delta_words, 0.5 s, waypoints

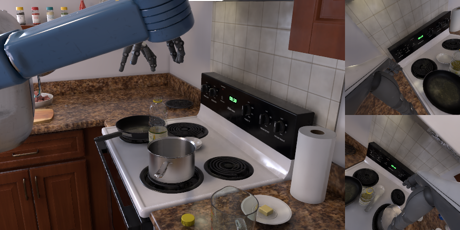R -61 191 1165, 0 100 0, 93 0 36, 136, tips 21 -15 175, 30 148 177, 6 149 178, -18 150 173, -40 147 146. L -179 316 1627, 2 99 -17, -98 -2 -21, 136, tips 21 15 175, 30 -148 177, 6 -149 178, -18 -150 173, -40 -147 146. Camera 615, 0 33 94, 100 0 0

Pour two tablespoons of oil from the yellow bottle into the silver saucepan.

R right 0 tipaway 0 L right 57 down 72 near 136 tipnear 28 cw 8 tipright 7
